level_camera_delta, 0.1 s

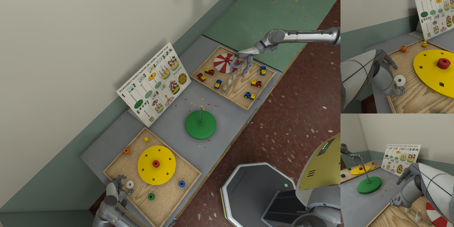R 263 839 650, -30 76 -58, -95 -17 27, 29, tips 14 20 134, 16 82 136, 7 47 80, -11 43 72. L -341 968 100, 35 90 27, 59 0 -80, 40, tips 12 -12 134, 16 -89 135, 7 -47 80, -11 -44 71. Base. Camera 1013, -11 89 45, 99 13 0

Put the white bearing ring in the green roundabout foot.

R500500500500500500499t500500500i500500500m500500500r500500500 L499517500500500500495t501496500i500504500m500501500r500500499 B500500500
